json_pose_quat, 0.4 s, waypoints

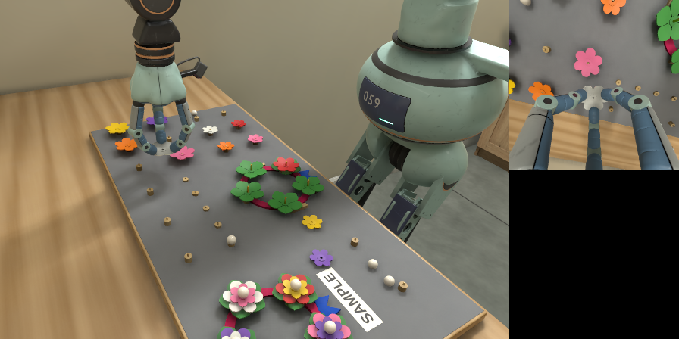R 579 -31 79, 1 0 -100, 22 98 0, 26, tips 0 -21 146, 19 10 147, -19 11 147. Base. Camera 752 558 437, -44 -70 -56, -86 50 5
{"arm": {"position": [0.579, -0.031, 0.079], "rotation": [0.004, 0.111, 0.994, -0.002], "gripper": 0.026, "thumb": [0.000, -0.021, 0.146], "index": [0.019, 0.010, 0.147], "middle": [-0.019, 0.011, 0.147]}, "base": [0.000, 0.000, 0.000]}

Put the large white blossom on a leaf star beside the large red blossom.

{"arm": {"position": [0.476, 0.033, 0.082], "rotation": [0.002, 0.201, 0.980, 0.000], "gripper": 0.011, "thumb": [0.000, -0.017, 0.145], "index": [0.014, 0.007, 0.145], "middle": [-0.014, 0.008, 0.145]}}
